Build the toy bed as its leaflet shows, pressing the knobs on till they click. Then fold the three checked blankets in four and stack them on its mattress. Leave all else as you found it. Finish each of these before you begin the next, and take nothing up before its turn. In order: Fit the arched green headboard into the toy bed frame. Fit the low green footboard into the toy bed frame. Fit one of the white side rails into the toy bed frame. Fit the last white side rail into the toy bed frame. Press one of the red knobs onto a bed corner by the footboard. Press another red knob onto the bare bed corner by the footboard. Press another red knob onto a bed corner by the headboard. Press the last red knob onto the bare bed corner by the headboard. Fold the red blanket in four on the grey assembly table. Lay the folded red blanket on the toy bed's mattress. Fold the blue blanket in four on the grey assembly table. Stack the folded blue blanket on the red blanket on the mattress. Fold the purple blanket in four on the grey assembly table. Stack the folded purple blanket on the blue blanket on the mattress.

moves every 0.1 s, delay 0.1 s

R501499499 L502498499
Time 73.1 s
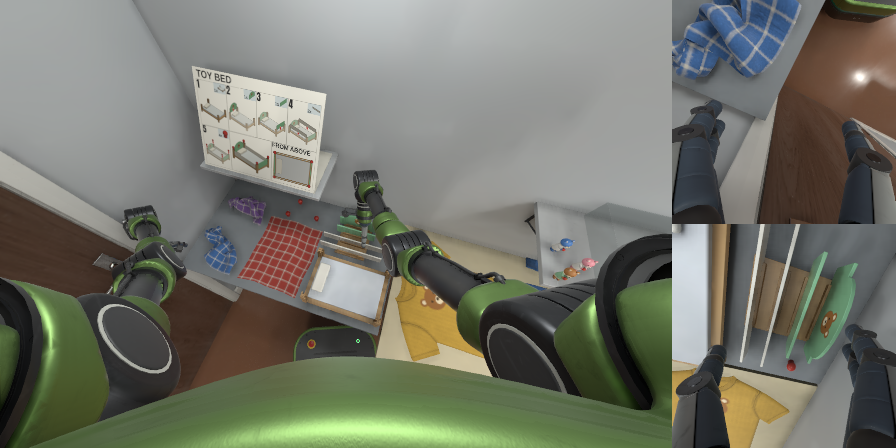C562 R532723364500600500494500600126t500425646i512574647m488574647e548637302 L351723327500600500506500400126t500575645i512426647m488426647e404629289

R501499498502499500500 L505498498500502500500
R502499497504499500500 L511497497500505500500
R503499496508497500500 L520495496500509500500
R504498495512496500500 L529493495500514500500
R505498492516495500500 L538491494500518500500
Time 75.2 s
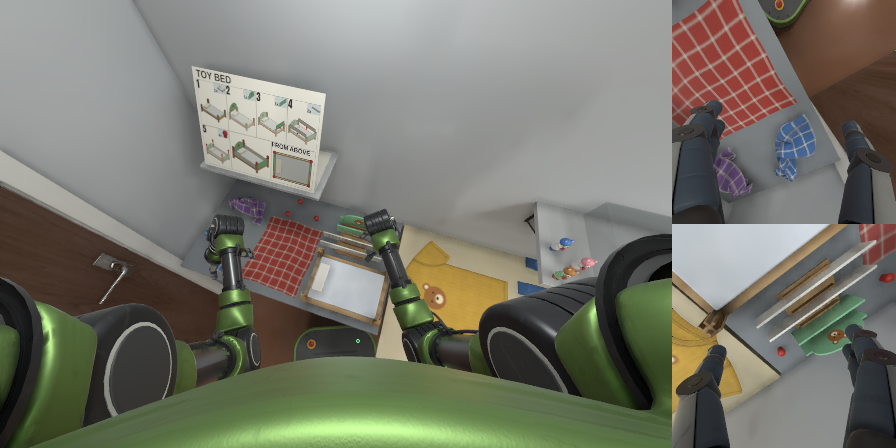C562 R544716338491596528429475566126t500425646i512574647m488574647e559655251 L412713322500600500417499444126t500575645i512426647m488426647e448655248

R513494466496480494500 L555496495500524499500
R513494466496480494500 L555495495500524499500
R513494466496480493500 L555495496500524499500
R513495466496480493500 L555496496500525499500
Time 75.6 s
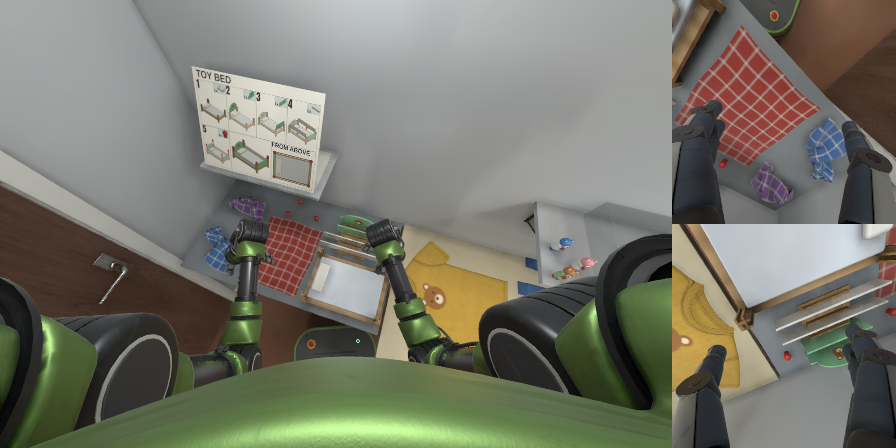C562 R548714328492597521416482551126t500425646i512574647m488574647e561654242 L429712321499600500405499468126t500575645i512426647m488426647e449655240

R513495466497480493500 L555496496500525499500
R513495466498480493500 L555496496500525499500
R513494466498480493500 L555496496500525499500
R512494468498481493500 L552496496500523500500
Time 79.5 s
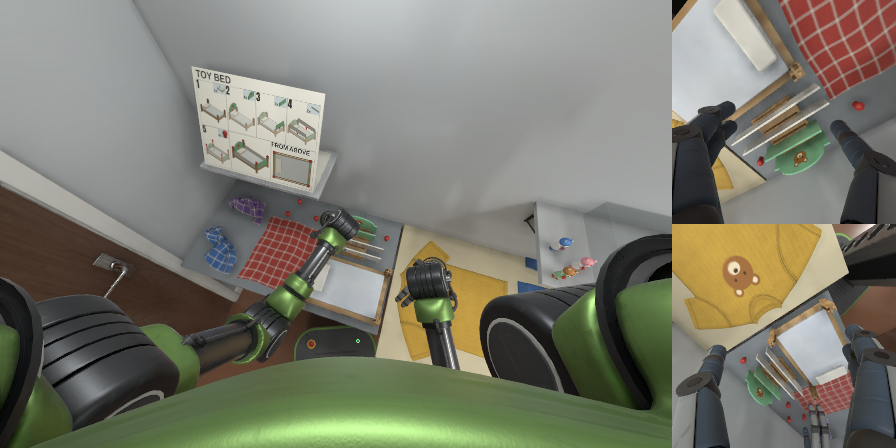C562 R567685297499600500429500430126t500425646i512574647m488574647e565640200 L501711348499600500450500587105t500562645i512440647m488440647e461652261

hold
L500500500500501499500
hold
L499499499
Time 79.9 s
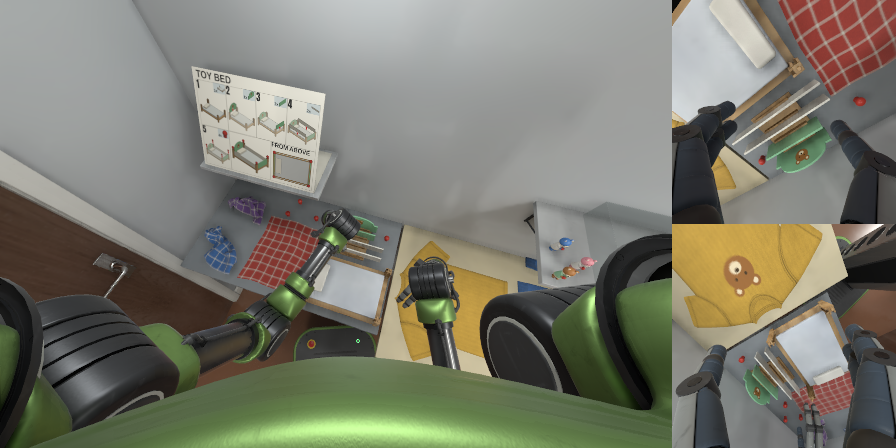C562 R567685297499600500430500428126t500425646i512574647m488574647e564640199 L502711349500600500452500588105t500562645i512440647m488440647e462652262

L499499499500500500500
L500499499t500496500i500503500m500503500
L503499501500502500500t500488500i500511500m500511500
L507499503500505500500t500488500
L513499506500509500500t500488500i500511500m500511500
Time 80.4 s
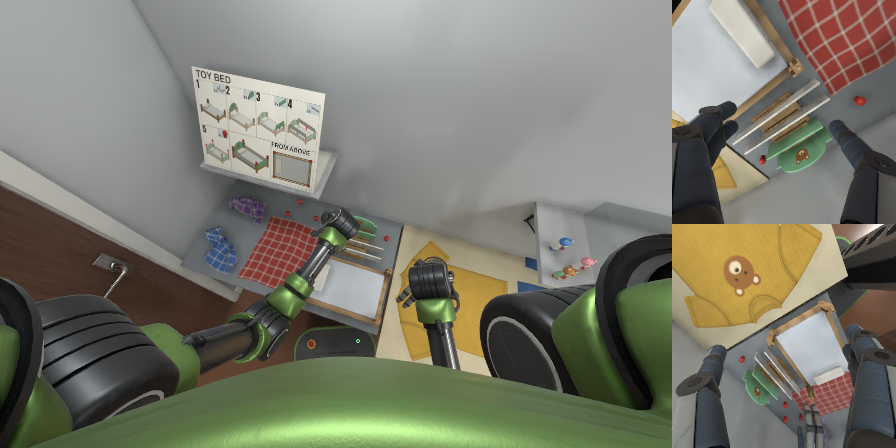C562 R567685297499600500430500428126t500425646i512574647m488574647e564640199 L502711349500600500452500588098t500558645i512443647m488443647e462652262

L518498509500512500500t500488500i500511500m500511500
L523498512500515500500t500488500i500511500m500511500
L525497514500517500500t500488500i500511500m500511500
L527497515500518500500t500488500i500512500m500512500
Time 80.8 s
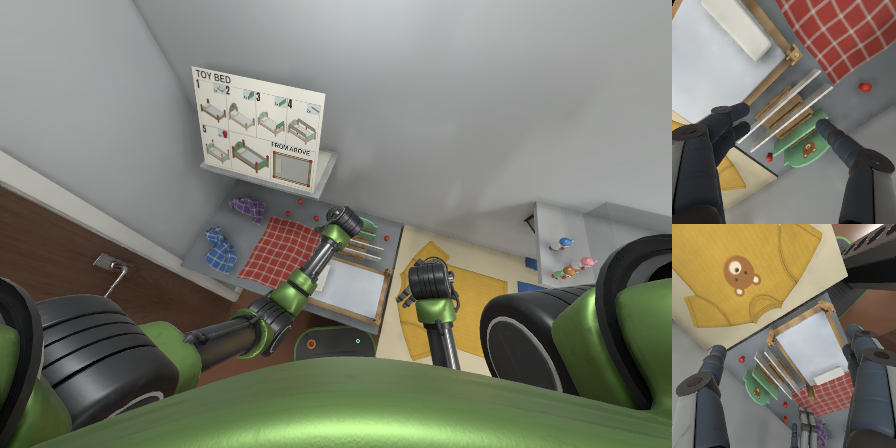C562 R567685297499600500430500428126t500425646i512574647m488574647e564640199 L507711351500600500462500592069t500542645i512456647m488456647e464651265

L527497516500518500500t500495500i500511500m500511500
L527497519501518500500t500495500i500505500m500505500
L526497522501519499500t500499500
L523497526501519499500t500489497i500507498m500507498
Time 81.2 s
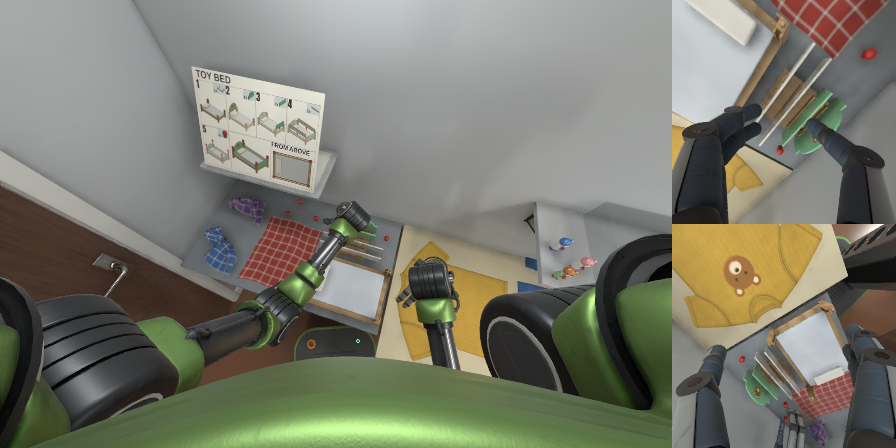C562 R567685297499600500430500428126t500425646i512574647m488574647e564640199 L515710357499600500480500598048t500533646i512468647m488468647e468649270

L522496529500519499500t500498500i500503500m500503500
L520496533500519500500t500489497i500509498m500509498
L519496535500519500500t500503501i500499500m500499500
L517496537500519500500
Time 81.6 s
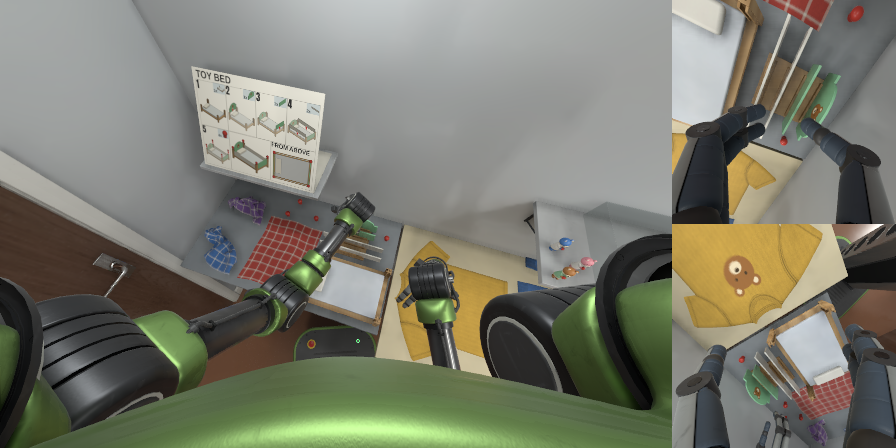C562 R567685297499600500430500428126t500425646i512574647m488574647e564640199 L522709365500600500500500600037t500527644i512472646m488472646e473645277

L516495537501518499500t500506502
L515495534501517499500i500498501m500498501
L513496530501514499500
L510496524501512499500
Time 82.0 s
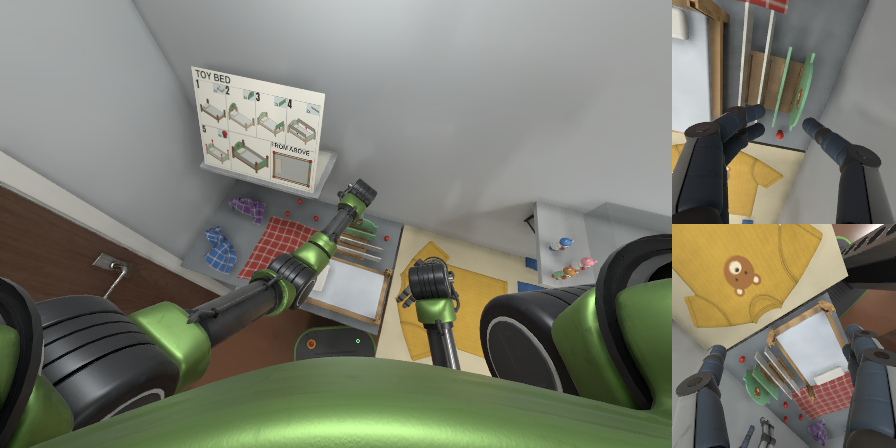C562 R567685297499600500430500428126t500425646i512574647m488574647e564640199 L528708376500600500520500598041t500530645i512471646m488471646e478638288

L507497518500509500500
L504498511
L502498505
hold
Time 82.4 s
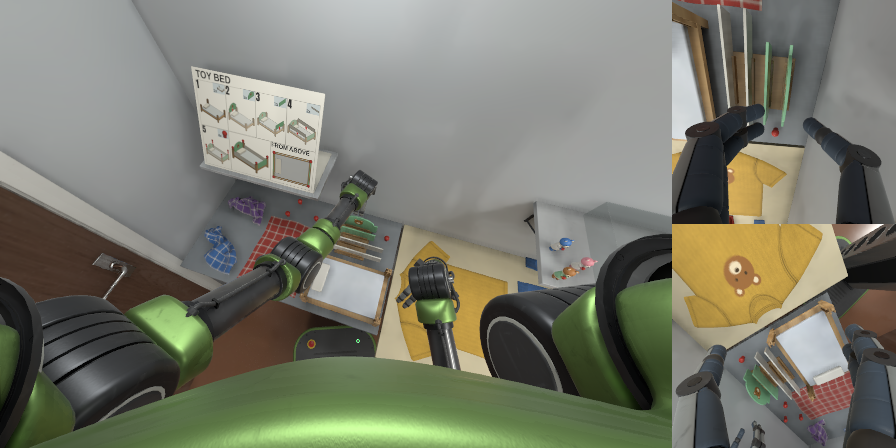C562 R567685297499600500430500428126t500425646i512574647m488574647e564640199 L531708383500600500531500595042t500530646i512471647m488471647e481632295

hold
hold
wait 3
L498499498
hold
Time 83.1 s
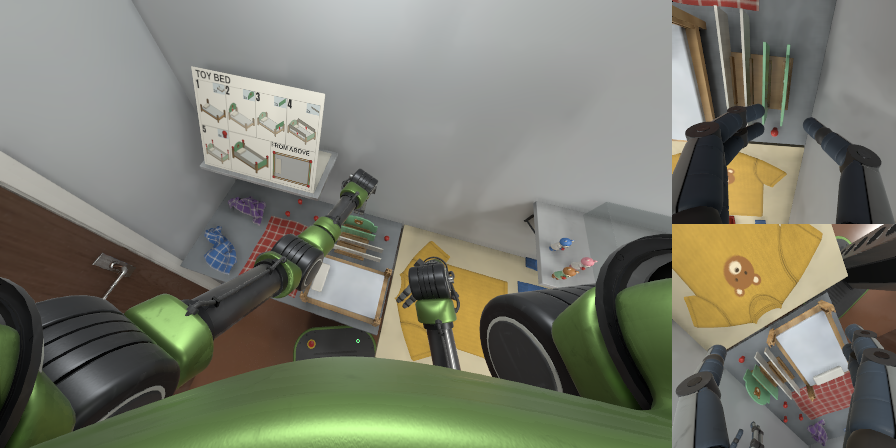C562 R567685297499600500430500428126t500425646i512574647m488574647e564640199 L531708384500600500531500595042t500530646i512471647m488471647e481631296

hold
hold
hold
R499501499 L500501499
R499506499e501507501 L500506499e500507500
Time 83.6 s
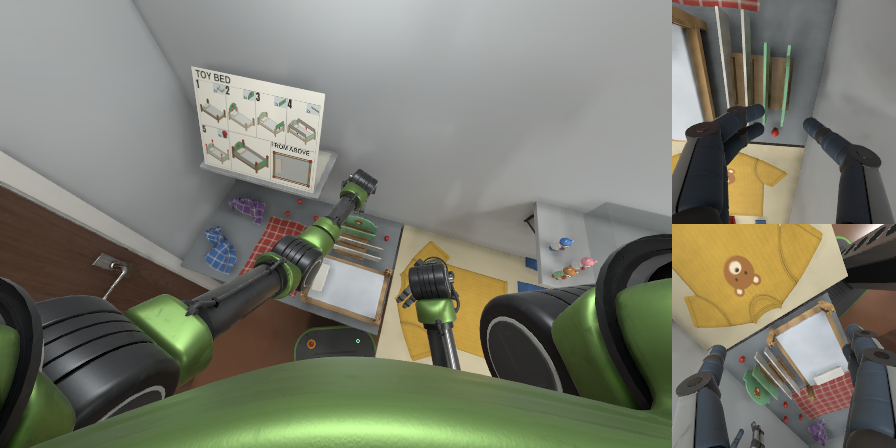C562 R567685297499600500430500428126t500425646i512574647m488574647e564640199 L531708384500600500531500595042t500530646i512471647m488471647e481631295

R499514499e501515501 L500514499e500515500
R499523499e501524500 L499523499e499524500
R499531499e501528500 L499530499e500528501
R499534499e500530500 L499534499e500529501
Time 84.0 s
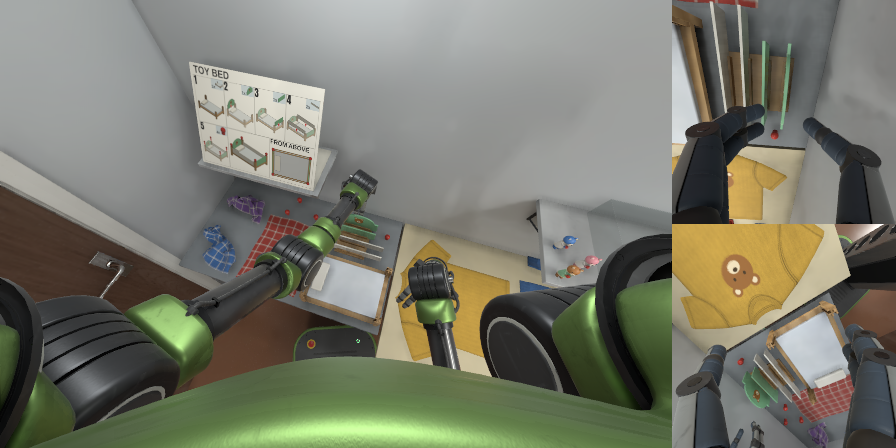C562 R563686296499600500430500429126t500425646i512574647m488574647e560640199 L528709384500600500532500595042t500530646i512471647m488471647e477631296

R499535499e500530500 L499534499e500529501
R499532498e500530500 L499532499e500530501
R499531498e500530500 L499530499e500530500
R499530498e500530500 L499530499e500530500
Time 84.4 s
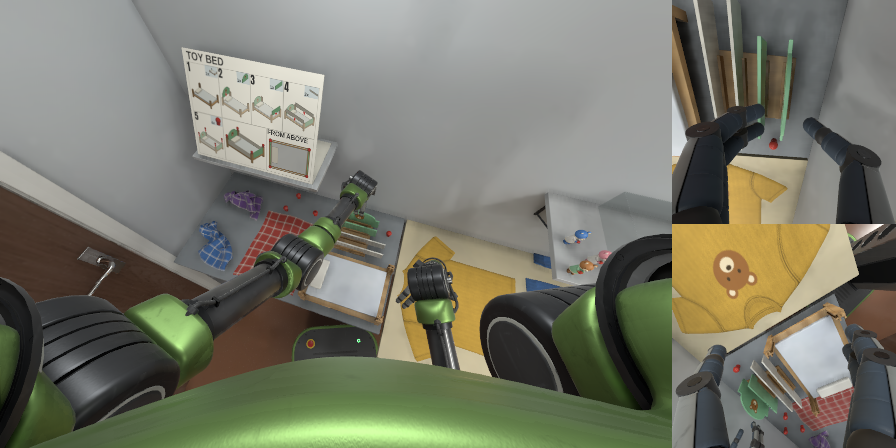C562 R567688299499600500432500427126t500425646i512574647m488574647e567640200 L529710385500600500529500596042t500530646i512471647m488471647e481631295

R499529499e500531501 L499529499e500530500
R499529499e500531501 L499529499e500530500
R499528500e500531501 L499528499e500531500
R500525499e500531501 L499525499e499531499
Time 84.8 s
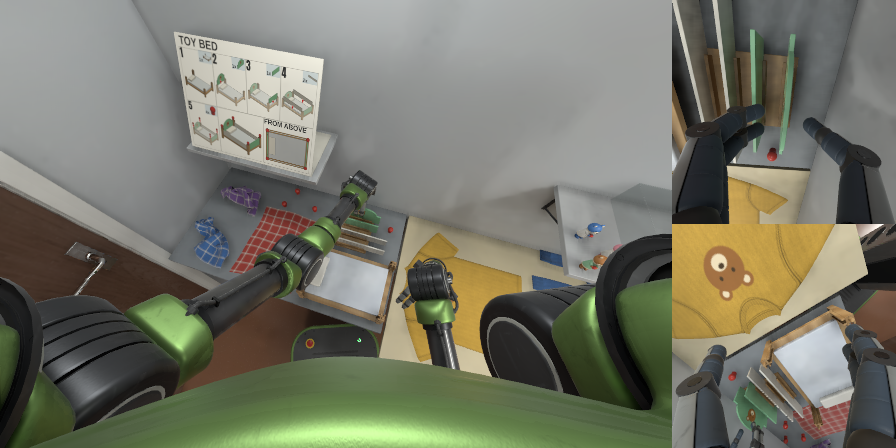C562 R564683300499600500430500428126t500425646i512574647m488574647e562635202 L528706387500600500531500595042t500530646i512471647m488471647e479627300

R500519499e500527502 L499519499e499528498
hold
hold
R499501499
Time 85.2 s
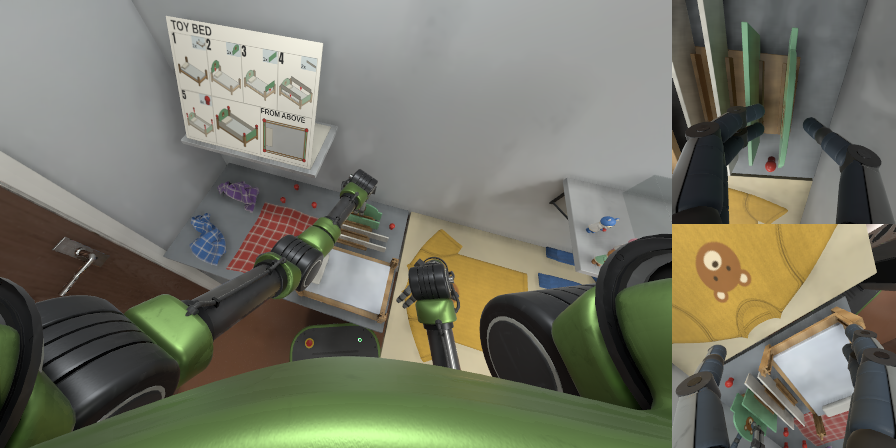C562 R559685297499600500430500429126t500425646i512574647m488574647e556639199 L523707384499600500531500595042t500530646i512471647m488471647e473631296

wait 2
L500500500t500498500i500502500m500502500
Lt500495500i500505500m500505500
L500501501t500495500i500505500m500505500
Lt500495500i500505500m500505500
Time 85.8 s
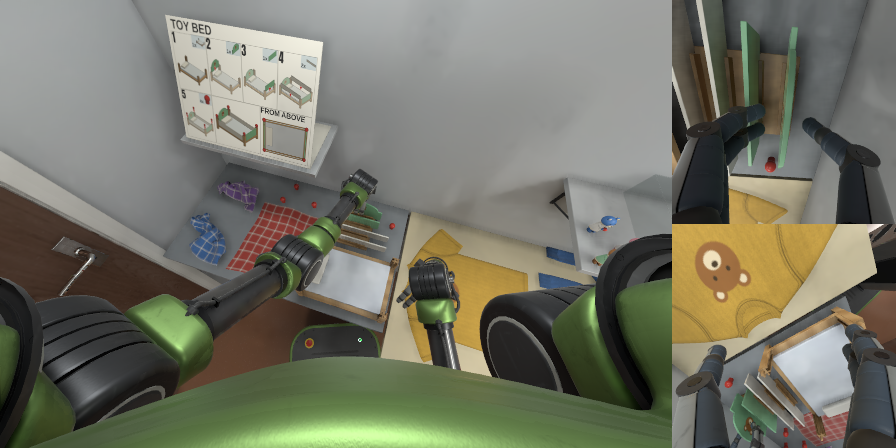C562 R559684297499600500430500429126t500425646i512574647m488574647e556639200 L523707385500600500531500595039t500528646i512472647m488472647e473631297

Lt500495500i500505500m500505500
Lt500495500i500505500m500505500
Lt500495500i500505500m500505500
Lt500495500i500505500m500505500
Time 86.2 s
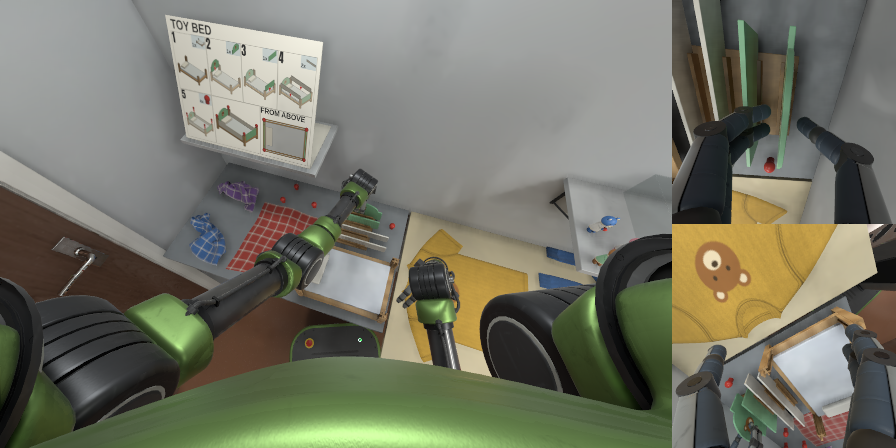C562 R559684297499600500430500429126t500425646i512574647m488574647e556639199 L523707385500600500531500595027t500522646i512478647m488478647e473630297

Lt500495500i500505500m500505500
Lt500495500i500505500m500505500
Lt500495500i500505500m500505500
Lt500495500i500505500m500505500
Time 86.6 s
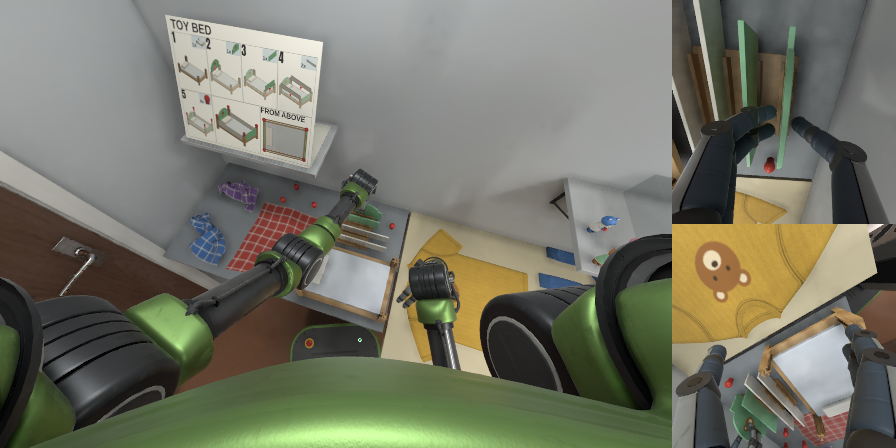C562 R559684297499600500430500429126t500425646i512574647m488574647e556639199 L523707385500600500531500595016t500517646i512484647m488484647e473630297

Lt500495500i500505500m500505500
Lt500494500i500506500m500506500
Lt500494500i500506500m500506500
Lt500499500i500506500m500506500
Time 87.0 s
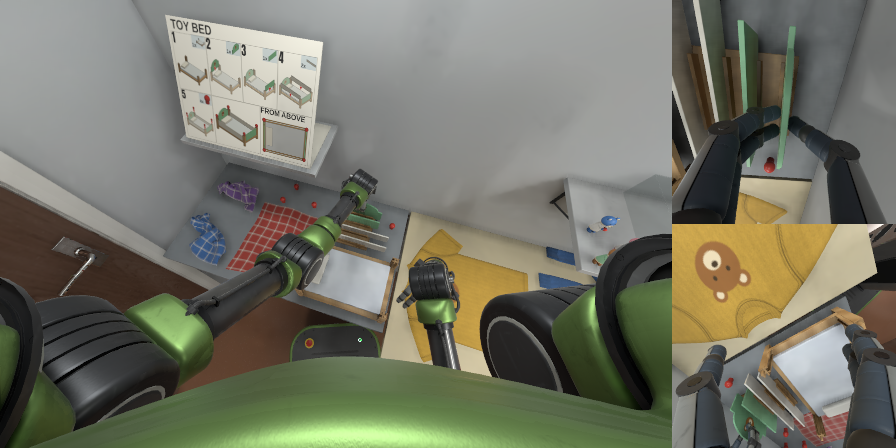C562 R559684297499600500430500429126t500425646i512574647m488574647e556639199 L523707385500600500531500595005t500511646i512489647m488489647e473630297

Lt500490495i500507496m500507496
Lt500481489i500514492m500514492
Lt500473483i500519489m500519489
Lt500475485
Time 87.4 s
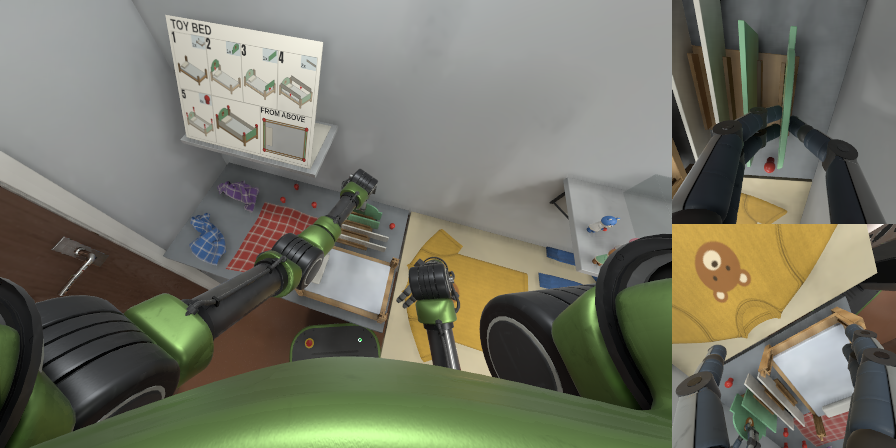C562 R559684297499600500430500429126t500425646i512574647m488574647e556639200 L523708385499600500531501595001t500509645i512491647m488491647e473630297

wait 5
L499498500
hold
hold
R499498499 L500497499
